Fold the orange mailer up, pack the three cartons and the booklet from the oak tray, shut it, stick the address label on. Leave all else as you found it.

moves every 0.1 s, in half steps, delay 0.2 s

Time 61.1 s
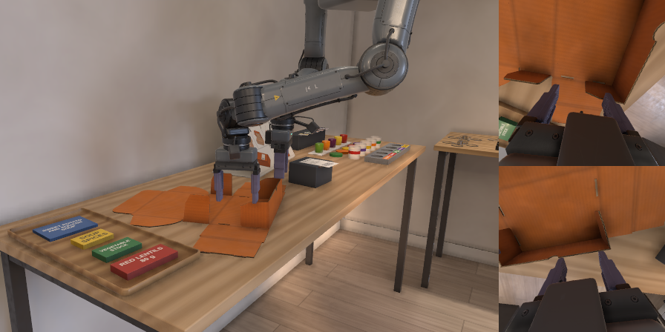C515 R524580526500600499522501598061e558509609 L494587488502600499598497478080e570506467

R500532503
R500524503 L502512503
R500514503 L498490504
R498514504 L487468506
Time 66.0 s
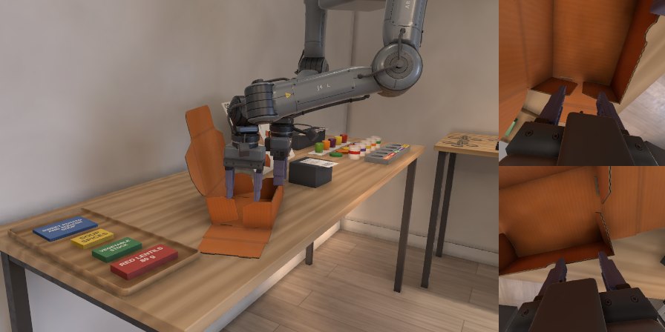C515 R524585526500600500522500598061e557509607 L496585488498600500598502479059e575506465

L461492508
L457492508
L459496507
L459496507
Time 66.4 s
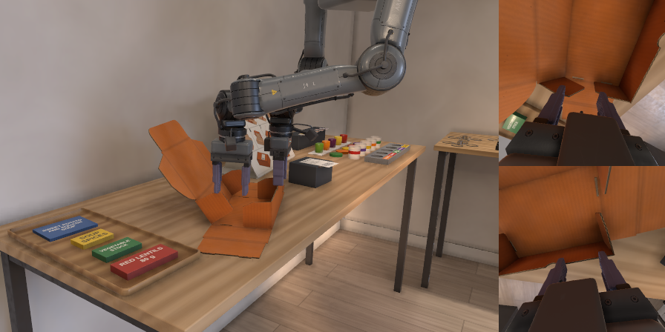C515 R524585526500600500522500598061e558509607 L488582489499600500598501480060e566506469

L454494508
L453494509
L470496506
hold
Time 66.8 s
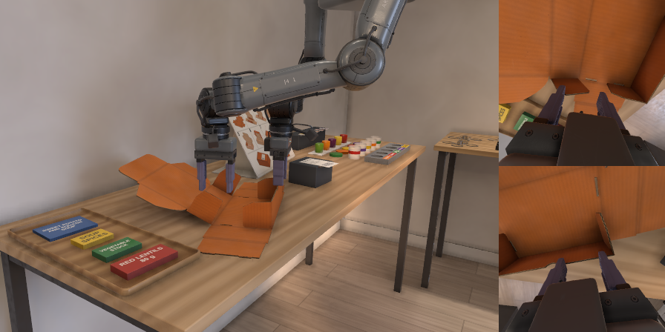C515 R524585526500600500522500598061e558509607 L478581491500600500598500480060e556503471

L502500499
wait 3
L499502498
L494502499
hold
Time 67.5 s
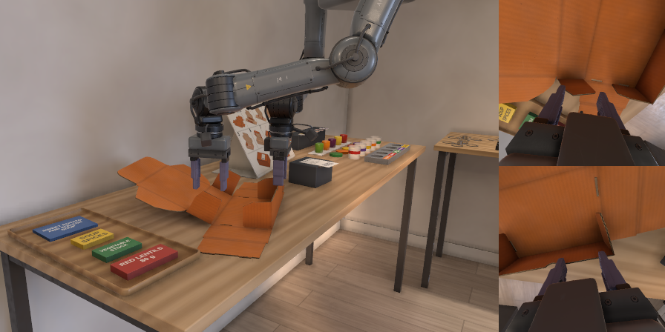C515 R524585526500600500522500598061e557509607 L477581492500600500598500481060e555502471

hold
L500504500500500500520
L494524499
L489542498
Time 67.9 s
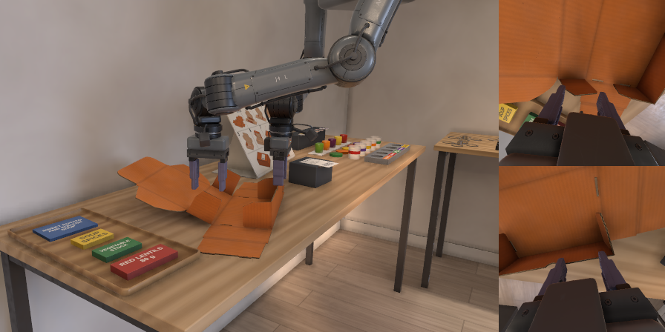C515 R524585526500600500522500598061e557509607 L476581492500600500598500481060e554502471

L497538495
L508524494
L523516494
L529508496
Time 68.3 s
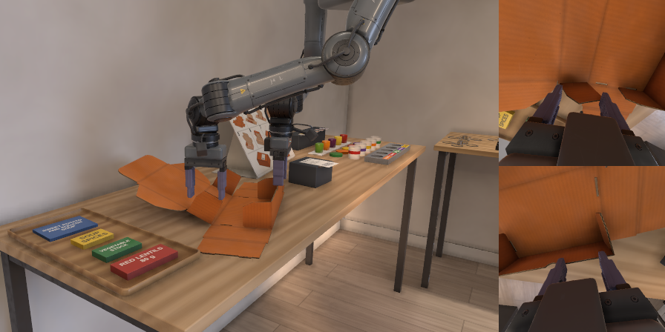C515 R524585526500600500522500598061e557509607 L475587491501600500598499480081e551500470

L538496495
L543486492
L552490487
L555496488
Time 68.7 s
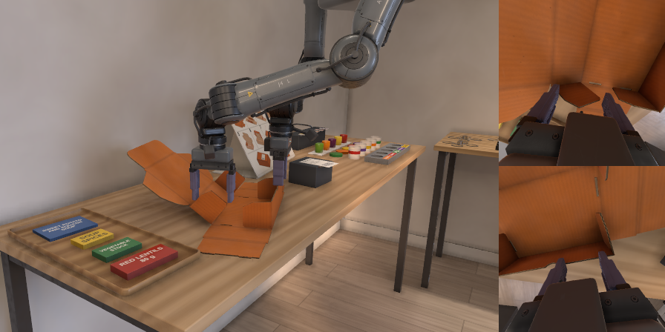C515 R524585526500600500522500598061e558509607 L481586490499600500598501481080e559503468

L554504486
L551510489
L549516490e539506497
L545518490499500496480
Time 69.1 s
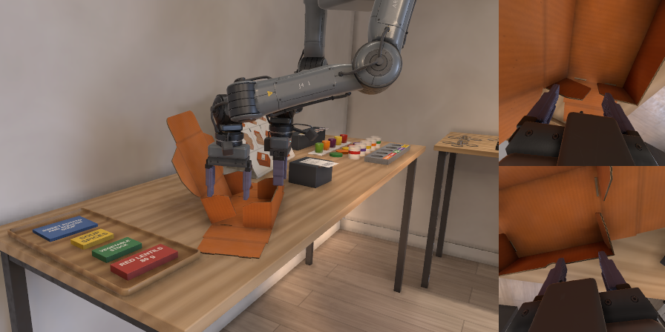C515 R524585526500600500522500598061e558509607 L491585488498600500598502480080e570506465

L530516494
L517514496
L517516496
L508518497
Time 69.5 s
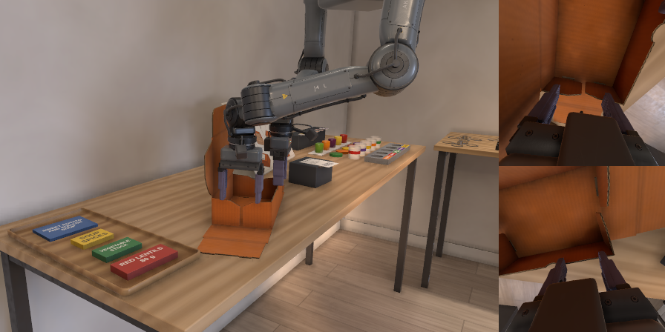C515 R524585526500600500522500598061e557509607 L497587487499600500598501480068e574506465

hold
hold
R499500506500502500495 L508518497
R498478514498502501500 L508520497
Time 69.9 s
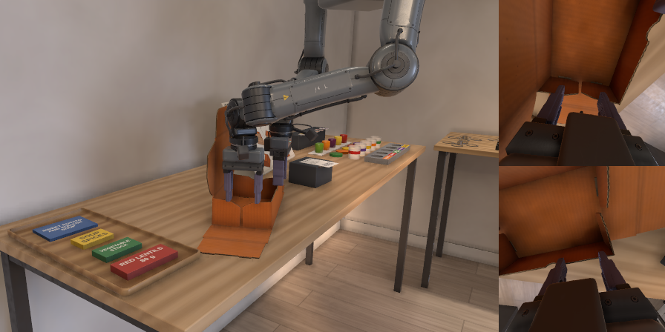C515 R524585526500600500522500598061e558509607 L498587487500600500598500480062e574506465

R487468541497500502500
R480474568496498501500 L507520500500500500503
R472486586494498502500 L508520501
R472496591494498502500
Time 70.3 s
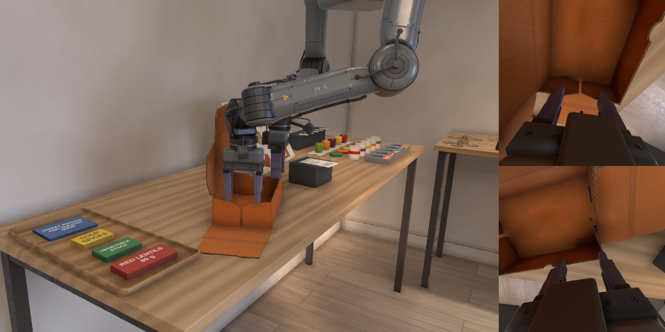C515 R520580536500600497522503598056e562508614 L498587486500600500598499480062e574506465

R471502594494498502500e555484539
R473508593494498502500e556484527
R480522590496498501500e550484519
R491536585
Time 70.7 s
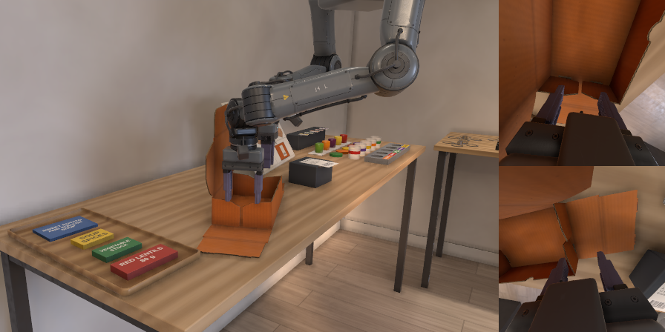C515 R514581556498600492520508598056e574505623 L498587487500600500598500480063e575506465

R502546575498500501500
R507550561
R509548550
R507540541
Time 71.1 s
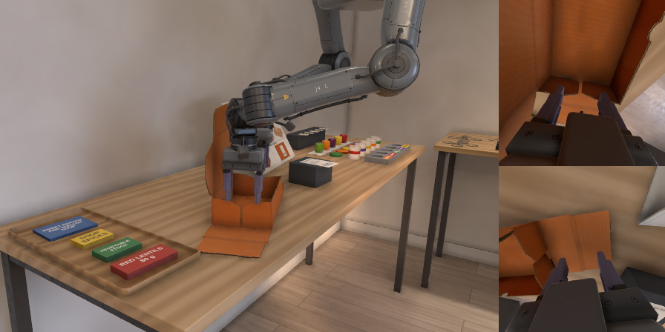C515 R514590570498600491520510598056e581502627 L498587487500600500598500480063e575506465

R509532533
R507526527
R505516514
hold
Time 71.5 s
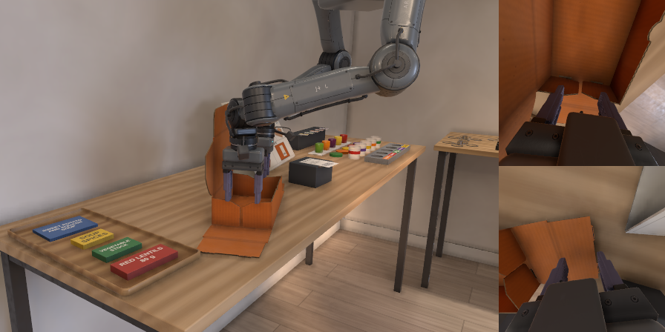C515 R515597578498600491520510598056e581501630 L498587487500600500598500480063e575506465

hold
hold
R499512498
R498524497
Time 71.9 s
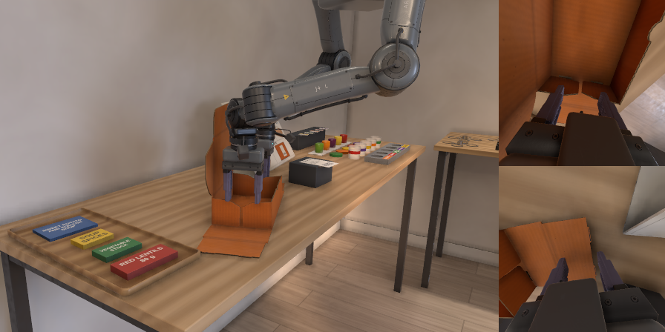C515 R515598578498600491520510598056e581501630 L497587487500600500598500480063e575506465

R498526497
R500522497
R502516499
R500510497
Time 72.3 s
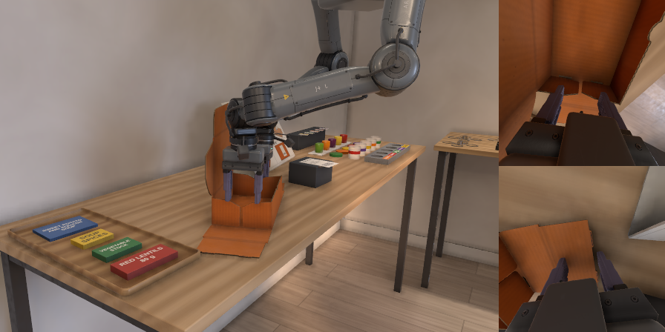C515 R515603577498600491520509598056e578502629 L497587487500600500598500480063e575506465

R501504494
R500504490500498500500
R498502487
R498502484
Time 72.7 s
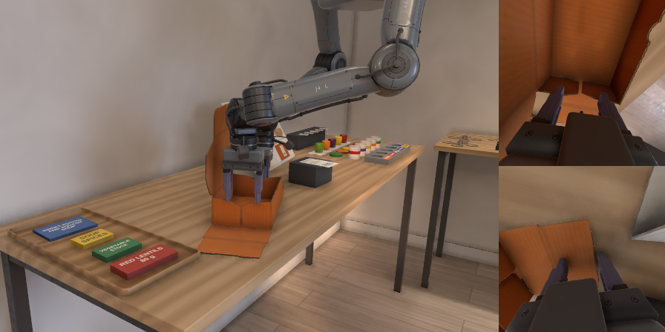C515 R514604576498600492519508598056e577503628 L498587487500600500598500480063e575506464

R500498490
R500494493
R500482493
R500472490
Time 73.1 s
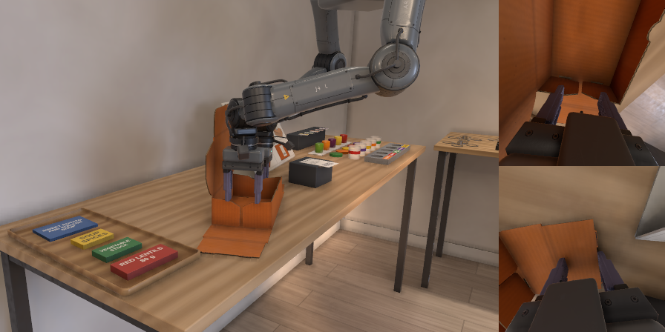C515 R514603575498600492519508598057e576503628 L498587487500600500598500480063e575506464

R500464486
R498460480
R496460471
R495462465
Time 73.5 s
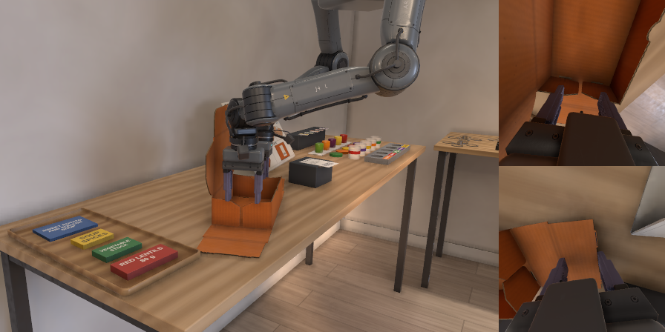C515 R514596574499600492519508598057e579503628 L498587487500600500598500480063e575506464

R495466462
R493472459
R493480459
R495486465
